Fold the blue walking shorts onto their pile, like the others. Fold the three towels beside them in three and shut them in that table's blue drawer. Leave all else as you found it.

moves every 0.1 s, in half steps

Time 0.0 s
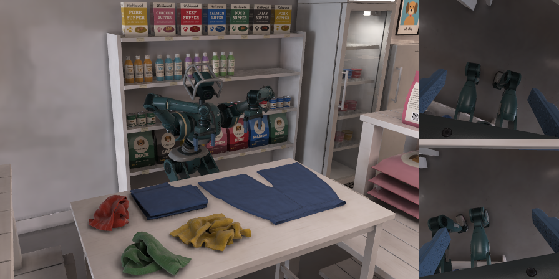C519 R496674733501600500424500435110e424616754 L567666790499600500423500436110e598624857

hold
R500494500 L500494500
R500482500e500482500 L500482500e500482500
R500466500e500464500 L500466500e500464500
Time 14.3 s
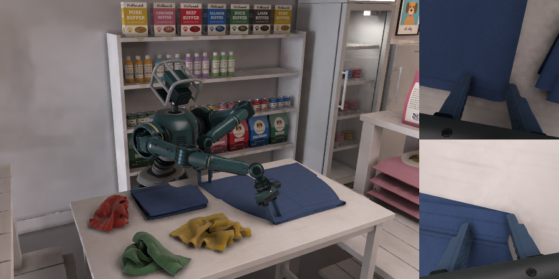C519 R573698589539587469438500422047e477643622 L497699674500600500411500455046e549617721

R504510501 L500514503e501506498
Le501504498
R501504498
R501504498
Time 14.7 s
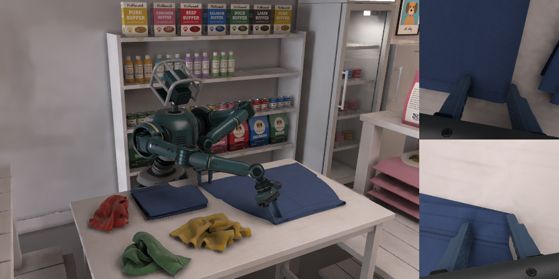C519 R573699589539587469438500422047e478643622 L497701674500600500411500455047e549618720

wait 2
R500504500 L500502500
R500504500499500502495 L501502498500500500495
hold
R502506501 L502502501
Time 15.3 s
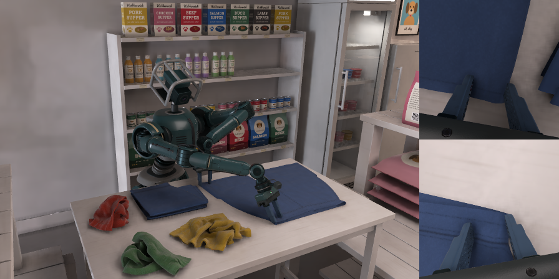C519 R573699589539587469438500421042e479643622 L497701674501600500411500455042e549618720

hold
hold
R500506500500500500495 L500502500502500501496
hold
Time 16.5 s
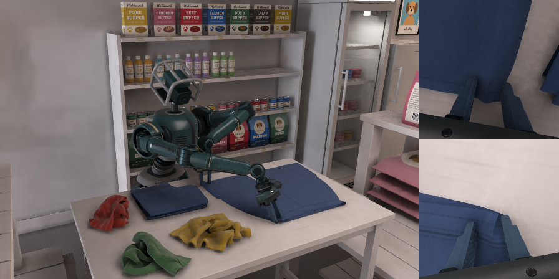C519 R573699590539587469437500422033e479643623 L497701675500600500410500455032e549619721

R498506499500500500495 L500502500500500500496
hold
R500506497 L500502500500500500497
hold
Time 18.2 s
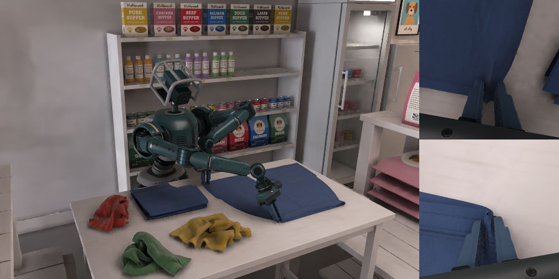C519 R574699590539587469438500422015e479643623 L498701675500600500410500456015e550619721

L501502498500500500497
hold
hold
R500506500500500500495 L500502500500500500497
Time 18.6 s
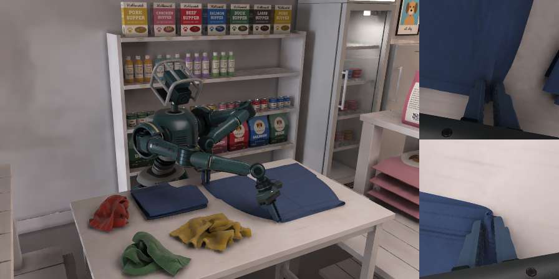C519 R574699590539587469438500422015e479644623 L498701675500600500410500455012e550619721

hold
L502502501
R501506498
hold
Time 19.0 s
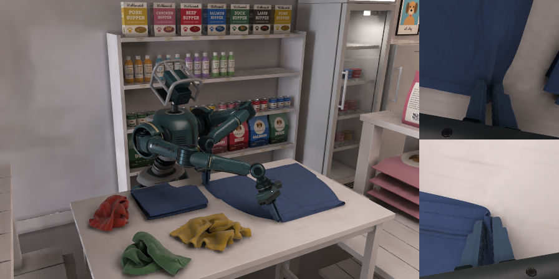C519 R574699591539586469438500422011e479643623 L498701675500600500410500455009e550618722

hold
R500506497499500502497 L500502500500500500497
L500502500500500500505
R500506500500500500497
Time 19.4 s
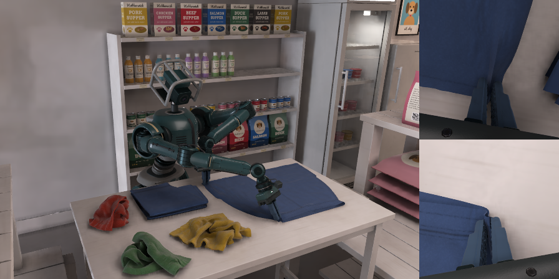C519 R574699591539586468438500422008e479643623 L498701675500600500410500455007e550618722

R500506500 L503502500
hold
hold
L500502500500500500490
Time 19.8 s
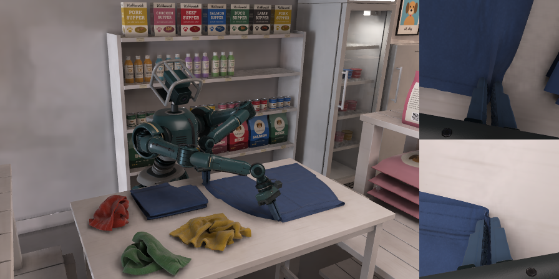C519 R574699591540586469438500422006e479643623 L498701675500600500410500455007e550618722

hold
hold
R500506500
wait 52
R500504500 L504496501
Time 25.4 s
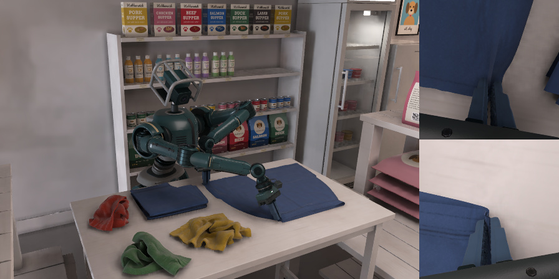C519 R574699591540586468437500422006e479643623 L498701675500600500410500456006e550618722

R502500501 L508488503
R503496502 L511476505
R503492502498500499500 L514466505
R503486502497500498500 L519460508
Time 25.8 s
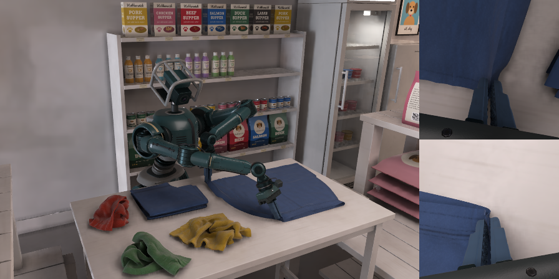C519 R575698591540586468438500422006e479643623 L501695676500600499410500456006e552616725

R503484502497500498490 L520456510
R505482503 L523454512
R505484503498500496500 L523456512e507478532
R507482505 L525458513
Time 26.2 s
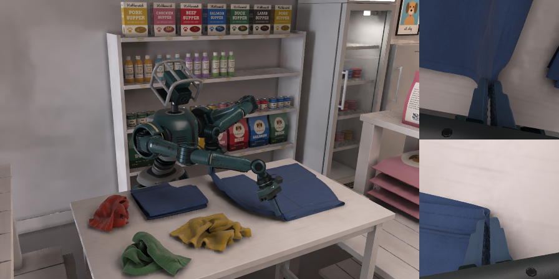C519 R576694592541585466437500422005e479641623 L506686679500600499410500456006e554612732

R507484505 L525458513
R508484506498498499500 L528458513
R505486506 L528460513
R507484505497500498500 L528460513503498500500
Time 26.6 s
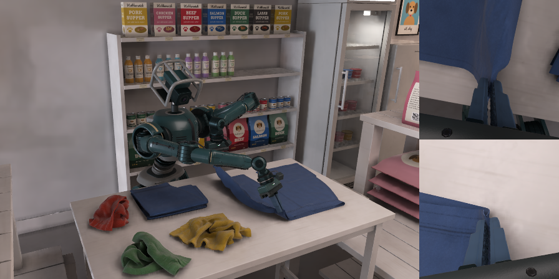C519 R577691593542584466438499422005e479640624 L511677681500600499410500456006e557610739

R507484505 L528460515
R508484506500500497500 L530462516
R508484506500500497500 L531462515
R510484507 L531462515e506488533
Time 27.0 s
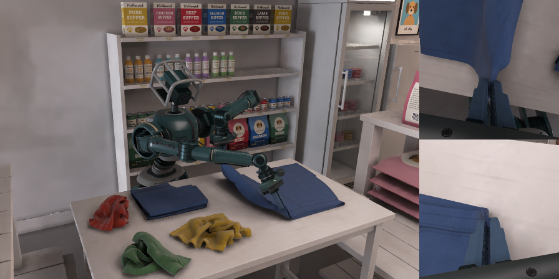C519 R579688594544583465438500422005e480638624 L518669684500600500411500455006e559608746

R510486507498500499500 L533462516e504486535
R510486507497500498500 L534464517
R511486505 L534464517
R511486505500500497500 L534464517
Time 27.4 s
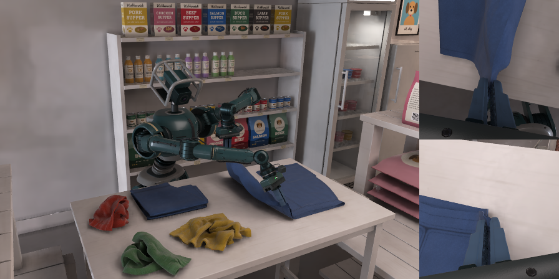C519 R581685596545582464438499422005e482637626 L525661688500600500411500455006e560606753

R510486507500500497500 L536466518
R510486507 L533470519
R508488506498500499500 L528476515
R507492505 L522482511
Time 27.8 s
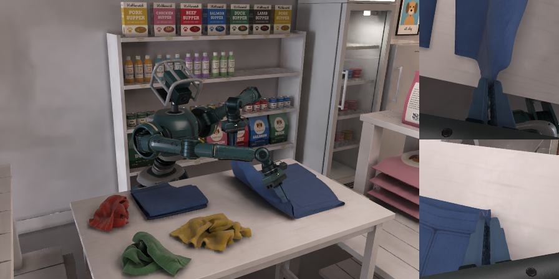C519 R583682597546581463438500422005e483636628 L531655691500600500411500455006e561606759

R504494501498500499500 L516486509
hold
hold
hold
hold
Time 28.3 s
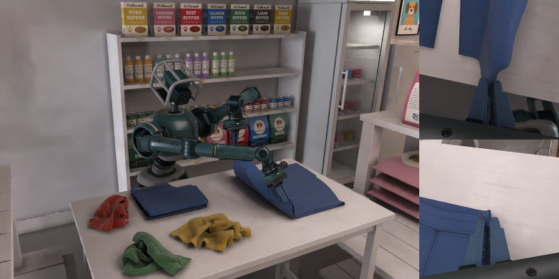C519 R583681597546581463438500422005e483636628 L533654692500600500411500455006e562606760

L500500500
hold
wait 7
B502504500
B505509500
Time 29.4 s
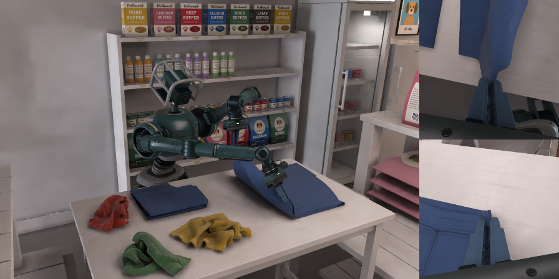C519 R583681597546581463438500422005e484636628 L533654692500600500411500455006e562606761

B507515500
B510521500
B512526500
B515530500
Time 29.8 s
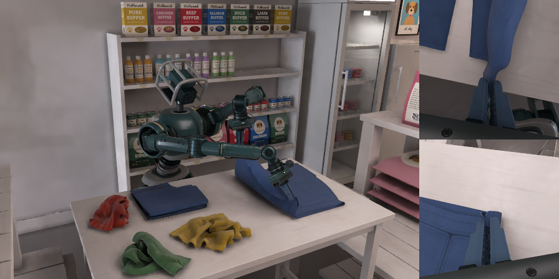C519 R591681601546581463438500422005e492636632 L541654696500600500410500455006e570606765

B516533500
B517535500
B518536500
B518537500
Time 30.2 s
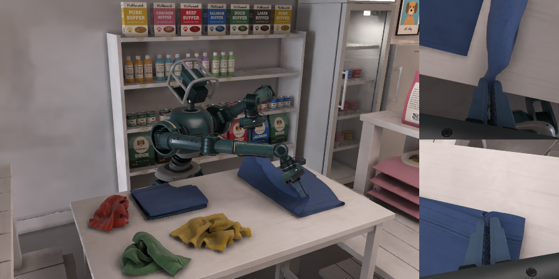C519 R606681608546581463438500422005e506636640 L556654703500600500411500455006e585606772

B518537500
B517536500
B516533500
R500500500 B514529500
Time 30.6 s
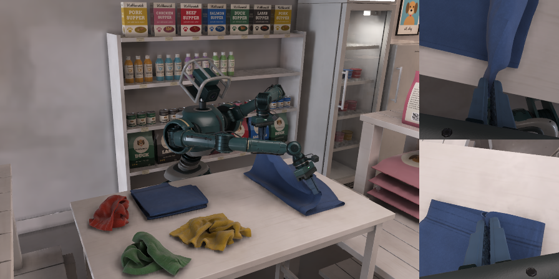C519 R621682616546581463438500422005e521636647 L571654711500600500411500455006e600606779

B512526500
B510521500
B508516500
B505510500
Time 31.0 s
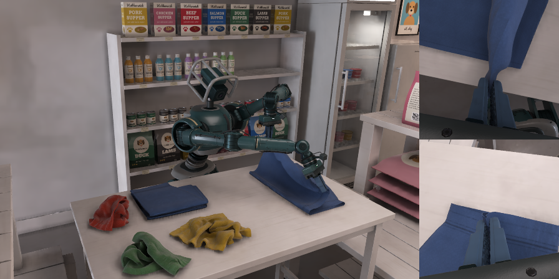C519 R630682621546581463438499422005e530636652 L580654715500600500411500455006e609606784

B502505500
hold
hold
hold
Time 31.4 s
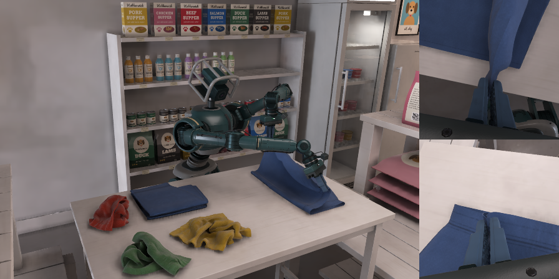C519 R631681621546581463438500422005e532636652 L581654716500600500411500455006e610606784

hold
hold
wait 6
R502500501 L505504503499500502500
R503502502498500499500 L513508507498500503500
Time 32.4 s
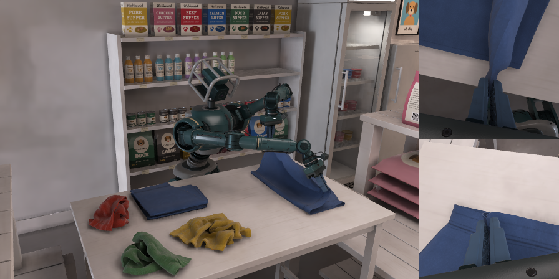C519 R631681621546581463438500422005e532636652 L582654716500600500410500455006e610607785

R505504503 L521512512498500506500
R508506503497502500500 L527516514497500508500
R509506504496502499500 L532522518496500509500
R511508505496502499500 L537524521494500508500
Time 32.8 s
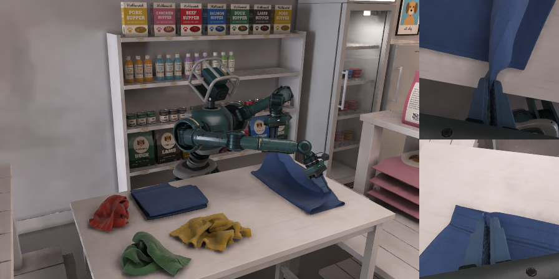C519 R633683622546580461437498422005e533637654 L587658719494600498411494456006e614611790

R509508504496502499500 L537526521494500508500
R509508504496502499500 L535526520495500511500
R508508503495502497500 L535528520495498511500
R509508501497502498500 L535528520495498511500
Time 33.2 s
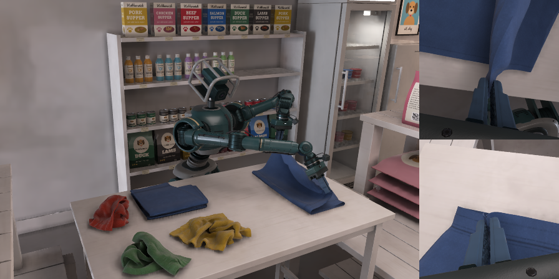C519 R635684623546578458436497424005e535638656 L594663723487599493412485456006e617619799

R509508504496502499500 L535530520496500509500e506528536
R511508505496502499500 L533530519496500509500e503524534
R509510504496502499500 L533530519495500511500
R508510503496502499500 L532530518495500511500
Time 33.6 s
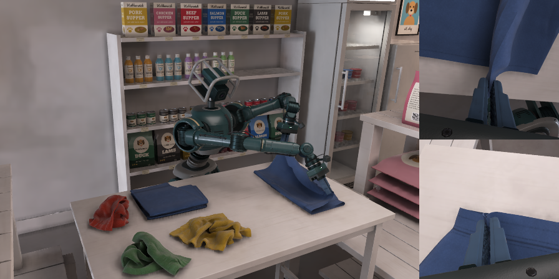C519 R637686624546577455434495425005e537640659 L602669726479597490413477456006e618625806

R508508503496502499500 L532532518495500511500
R509508501496502499500 L529534518493500510500
R510510503496502499500 L529534518493500510500
R509512504496502499500 L529534518495500511500
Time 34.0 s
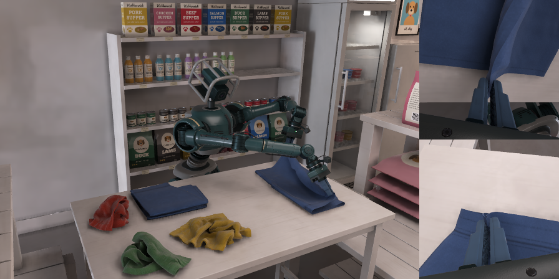C519 R639688624545575452433493426005e539641662 L608676730472595485415468458006e618631812

R508510503496502499500 L530536516495500511500
R508510503496502499500 L527538517495500511500
R508510503496502499500 L527538517496500509500
R508512503496502499500 L526538516496500509500
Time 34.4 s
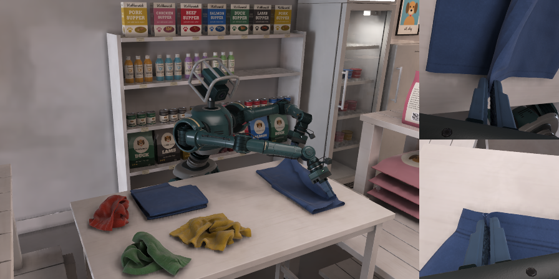C519 R640690625545574449432491427005e542644665 L614684733464592482418460459006e618637816

R507510500 L524534515496500509500
R506508502497502500500 L519530511496500509500e499512509
R506506502 L515524510e499506504
R503506500498502499500 L510518507498500503500e498502506
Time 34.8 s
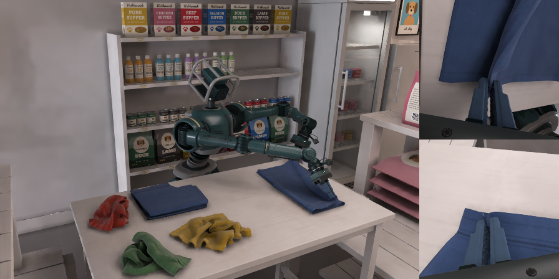C519 R642692625544573448431490428005e544646669 L618690735459589479421454460006e618640818

Le500504500
R500500497498500499500 L502502501
R500498500
hold
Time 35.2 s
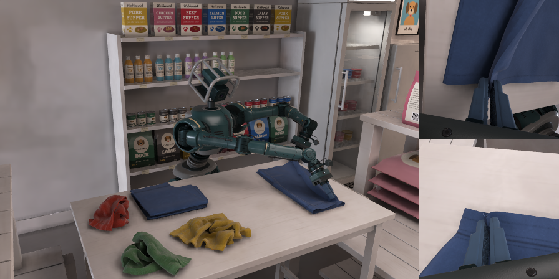C519 R642693625545572447431490428005e544646669 L619692736458588479421453461006e618640818

hold
hold
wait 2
R500502500500500500510 L500502500
R501504498500500500512 L500504500500500500511
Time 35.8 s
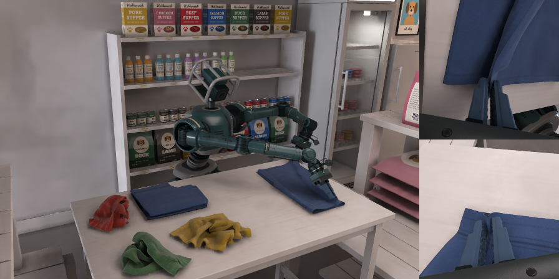C519 R642693625544572447431490428015e544646669 L619692736458588479421453460008e618640818

L502506501
R500504503500500500515 L502506501500500500519
R502502501 L502504501
R503500502500500500514 L505502503500498500514
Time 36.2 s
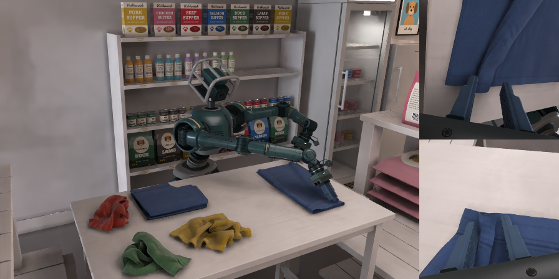C519 R642693625544572447431490428036e544647669 L619693736458588479421453460035e618641818

R513496512500496497500 L519500511501496498500
R520492520499492494505 L532496518502492497505
R521490522499492492500 L536490518503490495500
R512486521500492493500 L533486519505490493500
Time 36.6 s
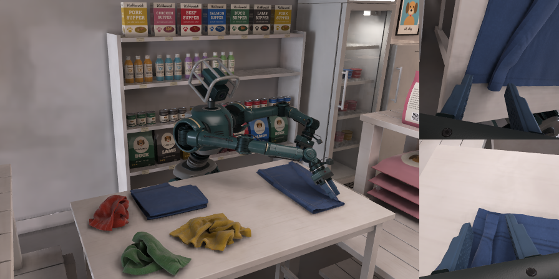C519 R646692629550570449434492425045e545647671 L626692739462590478422456455044e617641820

R502482518502494497500 L525482513506492492500
R493478517504496501500 L517480510507496490500
R487474518508498503500 L513474507507498490500
R483472517508498503503 L510470507507496490503
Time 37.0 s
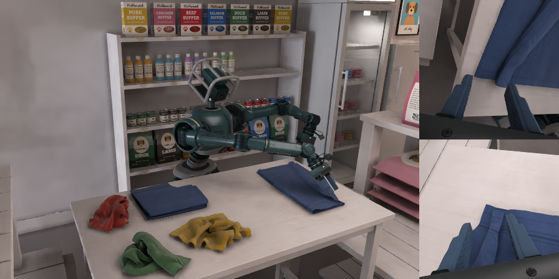C519 R644687633551572453436495423045e542642666 L629687741469593481421464451045e617639820

R477468518506498502500 L505464506505496489500
R473466517506500502500 L505460506505496489500
R467462518508500503500 L505454506507496490500e498474496
R463460518508498503500 L504452505507498490500
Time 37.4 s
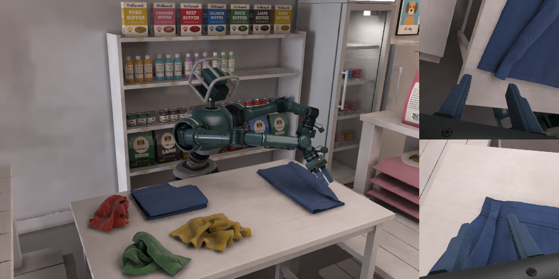C519 R638679637550575456437498423048e536634659 L631678743477596485420472447047e616635821

R460460515506498502500 L502452504507498490500
R459464513504498501500 L499456504506498492503
R467472508503498502500 L500466503505498493500
R475480504503500502500 L499476502
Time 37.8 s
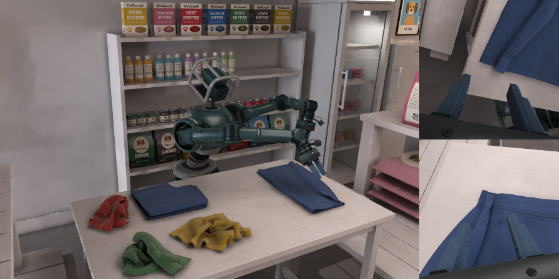C519 R631672639551576459438499422048e529627652 L631670743483598488419479445050e616631820

R486490502 L500488500501498498500
hold
hold
hold
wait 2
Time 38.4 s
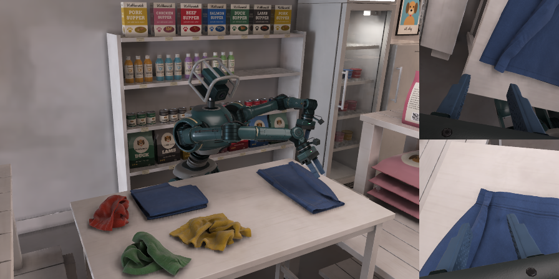C519 R630671639550577460438500422048e527626651 L631669743483598488420479444050e616630819

R491498499 L496502495501498498500
R480498498502500501500 L494502488503494500506
R465494494503500502500 L488504479504488498500
R453492494 L484506474505484496508
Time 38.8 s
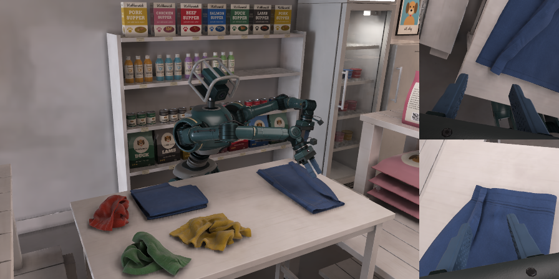C519 R624671639549578461438500422048e524624648 L629670740485598489423481439060e616629818

R444490492502500504500 L482508467506480495500
R440492491504500505500 L481508464506478495506
R440490491505500506500 L481510462506476495500e504482466
R438490490505500506500 L481510462506476495506
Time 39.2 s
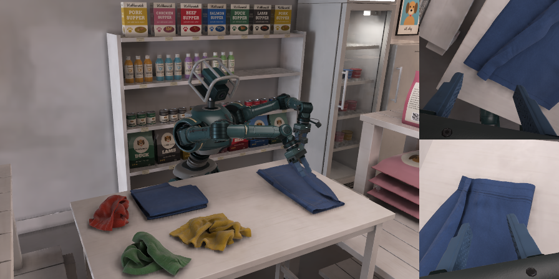C519 R612668637547580463438500422048e514621642 L625672733490599492434487426072e617627812

R440490491504500505500 L482508460507476493500
R443494491504500505500 L483510461507476493506
R445494490504500505500 L485512460505476493500
R447494492504500505500 L485514462506476495506
